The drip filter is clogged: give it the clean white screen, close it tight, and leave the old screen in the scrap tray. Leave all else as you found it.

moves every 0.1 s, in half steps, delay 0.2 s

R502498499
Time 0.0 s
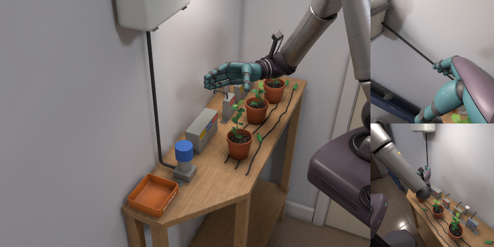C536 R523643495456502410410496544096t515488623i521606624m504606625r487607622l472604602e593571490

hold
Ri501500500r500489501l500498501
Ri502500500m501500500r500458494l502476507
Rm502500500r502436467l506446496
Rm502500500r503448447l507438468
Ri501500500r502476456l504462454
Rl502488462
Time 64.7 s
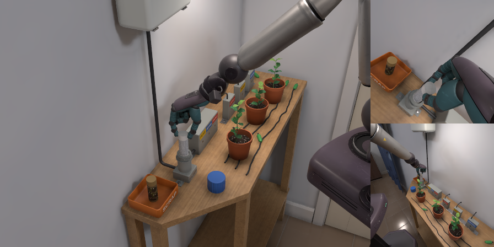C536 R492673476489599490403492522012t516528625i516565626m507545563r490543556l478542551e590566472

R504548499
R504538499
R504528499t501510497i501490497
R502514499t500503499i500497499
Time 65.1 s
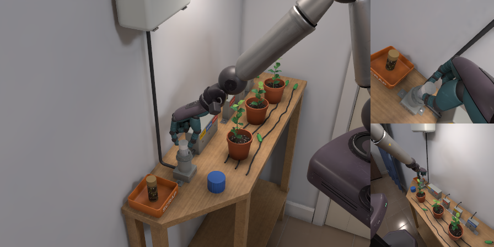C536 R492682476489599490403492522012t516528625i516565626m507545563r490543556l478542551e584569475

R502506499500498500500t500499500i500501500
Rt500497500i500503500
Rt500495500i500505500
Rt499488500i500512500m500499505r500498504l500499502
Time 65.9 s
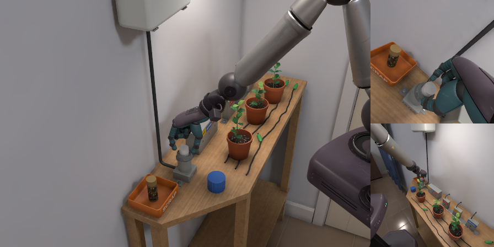C536 R492685476489599489403492522029t515516625i515578626m507543568r490541559l478540554e583570476

R504482501r500500502
R504468501m500500502r500500502l501499503
R504452501504492499500r500500502
R504446501505484496500m500500501
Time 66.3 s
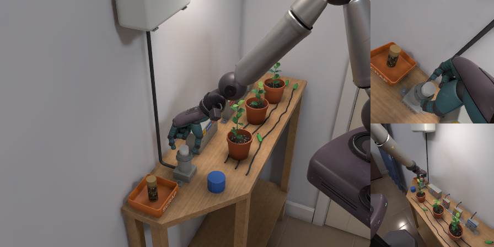C536 R492684476489599489403492522029t515516625i515577626m506544573r490540564l479539558e585569476

R503452501507476496500l500500501
R503466501507476496500
R502480499507478496500
R501488497505484496500
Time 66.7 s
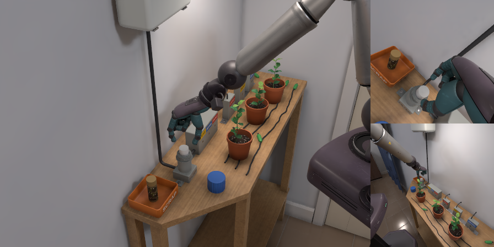C536 R492676477492599492401493512029t515516625i515577626m506543574r490541566l479539559e590567478

hold
R502494499
hold
hold
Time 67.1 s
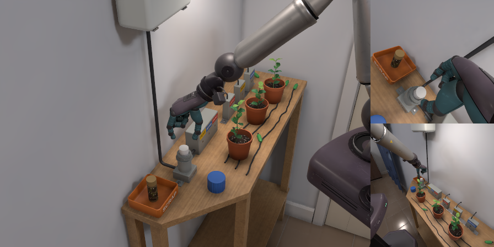C536 R492674477495600494400495503029t515516625i515577626m506543574r490541566l479539559e591568480

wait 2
Rt500497500i500504500m500500504
Rt500489501i503514501m499505522
Rt500479500i505523500m499529544
Rt500476498i506522498m500554544
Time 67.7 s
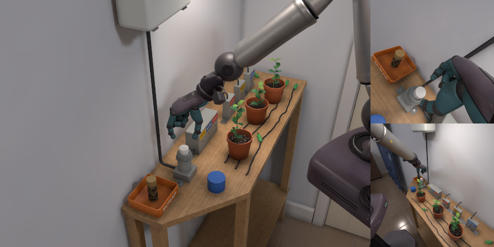C536 R492673477495600494400495503031t515515625i515579626m506543577r490541566l479539559e591568480

Rt500482497i506514497m501552527
Rt500490498i504507498m501537507
Rm501517500
hold
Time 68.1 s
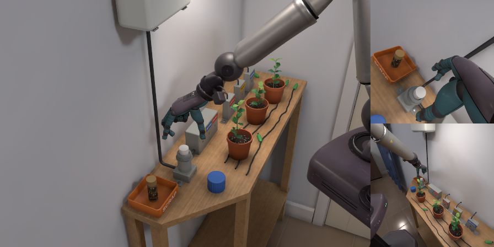C536 R492673477495600494400495503094t515490623i522604624m506595625r490541566l479539559e591568480

hold
R518504490502496499500t500509501i500494501m500494500
R535508478502492499500t500517501i500484501m500487500
R561514462503488497500i500485501m500487500
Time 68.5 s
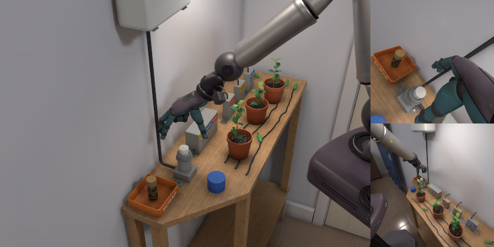C536 R492673477495600494400495503096t515488623i524606624m506606625r490541566l479539559e591568480

R579520452505486496500t500506500i500494500m500488500
R588536445505484496500t500503500i500496500m500495500
R588554445505482496500t500504500i500498500m500499500
R572572454505480496500t500502500i500497500m500498500
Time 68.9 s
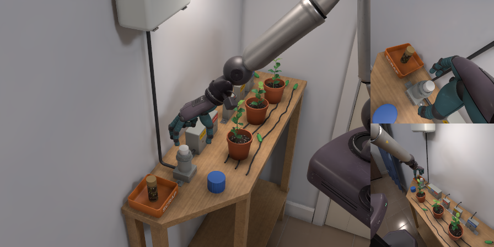C536 R502676470497600496400497496073t515503624i524591625m506591625r490541566l479539559e597565478

R554578466505482496500m500498500
R531572480505486496500
R516556491503490497500
R508532498
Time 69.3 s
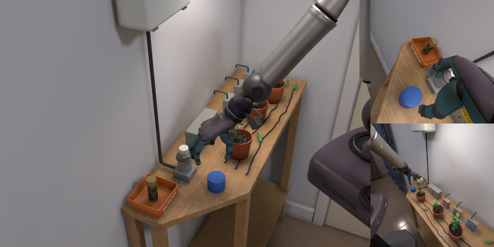C536 R514688463499600499401499485068t515505624i524588625m506589625r490541566l479539559e593567480

hold
R504502499
hold
hold
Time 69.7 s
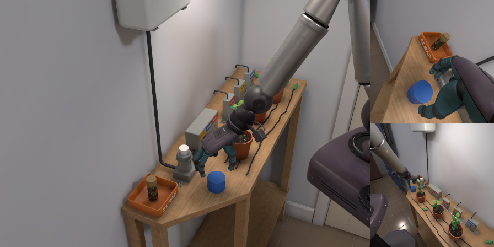C536 R515694462500600500402500482068t515505624i524588625m506588625r490541566l479539559e589569482

R502512499t500501500
R500526500t500509500i500496500m500496500r500500499l500500499
R500540500t500503500i500497500m500497500r500499500l500501500
R500542500t500511500i500494500m500495500r500500499l500500499
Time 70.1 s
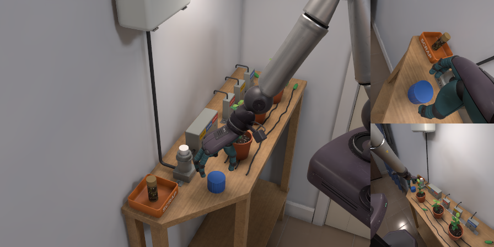C536 R515695462500600500402500482068t515506624i524588625m506588625r490541566l479539559e587570482

R502540499t500504500i500495500m500496500r500500501l500500501
R504534501t500511500i500488500m500488500
R504522501t500503500i500489500m500489500
R503510501500498500500t500503500i500495500m500495500
